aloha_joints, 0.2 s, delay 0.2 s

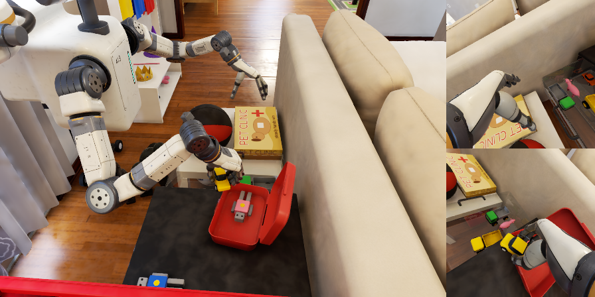R joints 14 35 -3 118 53 -95 -1, 398 -190 771, -17 7 -98, 87 48 -11, 34, tips 15 21 124, 21 71 126, 4 69 125, -13 69 121, -28 66 109. L joints 30 51 -23 115 52 -76 41, 470 194 818, 0 -26 -97, -100 0 0, 96, tips 15 12 123, 21 -106 124, 4 -106 125, -13 -107 122, -28 -104 102. Torso joints 448. Camera 459 -806 1387, -7 77 -64, 100 8 -1
[0.519, 0.899, -0.403, 2.012, 0.901, -1.325, 0.717, 1.00, 0.015, 0.012, 0.123, 0.021, -0.106, 0.124, 0.004, -0.106, 0.125, -0.013, -0.107, 0.122, -0.028, -0.104, 0.102, 0.251, 0.602, -0.055, 2.059, 0.929, -1.649, -0.011, 0.35, 0.015, 0.021, 0.124, 0.021, 0.071, 0.126, 0.004, 0.069, 0.125, -0.013, 0.069, 0.121, -0.028, 0.066, 0.109, 0.448]

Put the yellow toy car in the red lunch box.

[0.520, 0.898, -0.403, 2.012, 0.901, -1.326, 0.717, 1.00, 0.015, 0.012, 0.123, 0.021, -0.106, 0.124, 0.004, -0.106, 0.125, -0.013, -0.107, 0.122, -0.028, -0.104, 0.102, 0.478, 0.718, -0.058, 1.574, 1.242, -1.721, -0.686, 0.19, 0.016, 0.037, 0.121, 0.020, 0.061, 0.123, 0.004, 0.066, 0.124, -0.012, 0.066, 0.121, -0.028, 0.067, 0.109, 0.447]
